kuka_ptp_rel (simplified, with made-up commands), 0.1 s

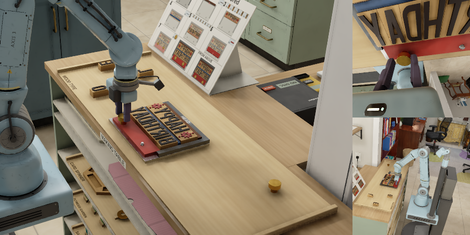R joints 5 5 -7 135 -13 48 152, 359 -64 54, -2 -1 -100, 6 -100 1, 35. Torso joints 396. Camera -199 -1320 860, 43 75 -51, 88 -48 3

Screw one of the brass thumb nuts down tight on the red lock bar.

PTP_REL {A1 0.51, A2 0.30, A3 0.83, A4 -0.41, A5 -0.28, A6 -0.11, A7 -10.50}
